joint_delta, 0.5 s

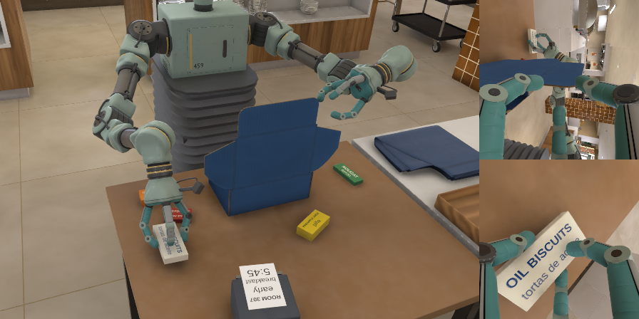R joints 62 28 -35 69 65 -97 111, 739 -315 50, 57 -4 -82, 35 -89 29, 46, tips 0 -41 146, 15 9 142, -28 20 146. L joints 74 27 -27 61 -102 101 -55, 652 131 304, 17 -95 -26, 49 -14 86, 45, tips 0 31 147, 26 -15 146, -27 -15 147. Torso joints 265. Base. Camera 1517 -486 815, -76 33 -56, 37 93 4

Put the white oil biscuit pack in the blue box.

R443629533782769362493485t500513497i500499500m508484496 L500500500498500500499501t500500500i500500500m500500499 B500500500
